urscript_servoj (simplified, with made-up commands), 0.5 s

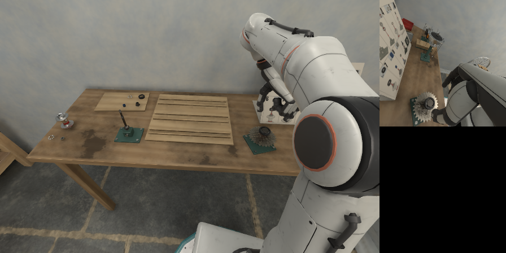R joints -13 13 85 -77 127 75, 554 -16 188, 0 0 -100, -32 -95 0, 49, tips 21 18 176, 21 115 178, 9 61 105, -14 57 94, -31 55 85. Torso joints 357. Base. Camera 19 177 604, 67 17 -73, 25 -97 0
servoj([-0.2228, 0.2192, 1.4820, -1.3404, 2.2173, 1.3074])
rq_move(163)
set_thumb([0.021, 0.018, 0.176])
set_index([0.021, 0.115, 0.178])
set_middle([0.009, 0.061, 0.105])
set_ring([-0.014, 0.057, 0.094])
set_little([-0.031, 0.055, 0.085])
set_torso([0.357])
set_base([0.000, 0.000, 0.0000])

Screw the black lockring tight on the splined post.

servoj([-0.2235, 0.2212, 1.4516, -1.3747, 2.2634, 1.2613])
set_thumb([0.021, 0.018, 0.177])
set_index([0.021, 0.116, 0.178])
set_little([-0.030, 0.055, 0.085])
set_base([0.000, 0.000, 0.0004])
